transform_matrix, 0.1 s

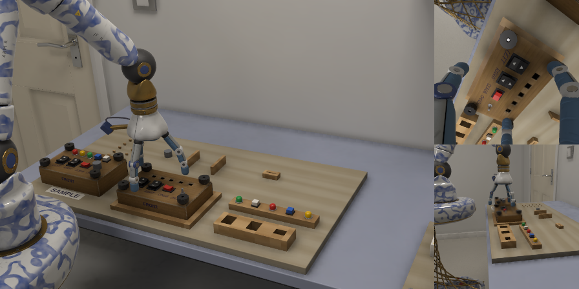R 387 -130 108, -3 -2 -100, 100 -1 -3, 130, tips 0 -71 151, 64 37 149, -63 37 149. Base. Camera -598 -894 766, 77 46 -44, 48 -87 -7
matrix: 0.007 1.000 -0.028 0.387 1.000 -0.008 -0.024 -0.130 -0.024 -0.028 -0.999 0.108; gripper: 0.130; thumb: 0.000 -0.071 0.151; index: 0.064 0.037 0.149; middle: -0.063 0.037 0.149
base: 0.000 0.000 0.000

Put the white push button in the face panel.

gripper: 0.112; thumb: 0.000 -0.060 0.154; index: 0.056 0.032 0.151; middle: -0.056 0.032 0.151
